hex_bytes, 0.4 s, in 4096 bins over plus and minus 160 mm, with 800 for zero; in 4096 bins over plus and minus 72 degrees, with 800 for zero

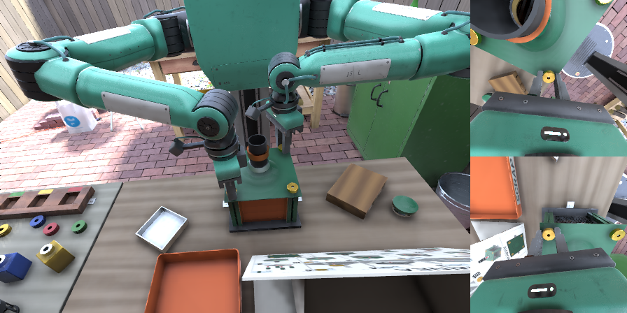R -62 420 363, 0 100 0, -20 0 98, 25. L 84 419 509, 0 100 1, -35 -1 94, 24. Base. Camera 1392, -8 65 75, 99 12 0

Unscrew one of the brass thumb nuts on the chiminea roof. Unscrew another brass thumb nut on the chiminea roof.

8007FF8247F67FD6FAFFF7FF8048177FF7FE706FF7800800800
